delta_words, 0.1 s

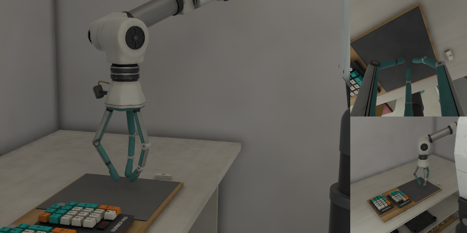R -102 352 1132, 0 100 0, 94 0 34, 25, tips 0 -19 199, 17 10 199, -16 9 199. Base. Camera 399, 0 20 98, 100 -1 0

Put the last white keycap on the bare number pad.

R right 40 away 72 cw 17t500500500i500500500m500500500 B500500500
